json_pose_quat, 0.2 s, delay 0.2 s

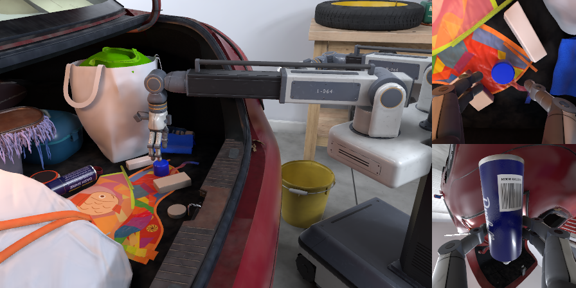R 552 124 782, 10 98 -19, -95 4 -31, 49, tips 0 -32 145, 12 34 147, -12 33 146. L 458 726 638, 4 1 -100, 75 -66 2, 70, tips 0 44 145, 12 -43 147, -12 -44 147. Camera -618 1126 1193, 78 -45 -43, -51 -86 -2
{"right": {"position": [0.552, 0.124, 0.782], "rotation": [0.535, -0.602, 0.482, 0.345], "gripper": 0.049, "thumb": [0.000, -0.032, 0.145], "index": [0.012, 0.034, 0.147], "middle": [-0.012, 0.033, 0.146]}, "left": {"position": [0.458, 0.726, 0.638], "rotation": [0.004, 0.911, 0.412, 0.021], "gripper": 0.070, "thumb": [0.000, 0.044, 0.145], "index": [0.012, -0.043, 0.147], "middle": [-0.012, -0.044, 0.147]}}

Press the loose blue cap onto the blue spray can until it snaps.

{"right": {"gripper": 0.034, "thumb": [0.000, -0.003, 0.134], "index": [0.012, 0.009, 0.140], "middle": [-0.012, 0.009, 0.140]}, "left": {"position": [0.459, 0.727, 0.592], "rotation": [0.000, 0.939, 0.344, 0.021], "gripper": 0.067, "thumb": [0.000, 0.042, 0.145], "index": [0.012, -0.042, 0.147], "middle": [-0.012, -0.041, 0.147]}}
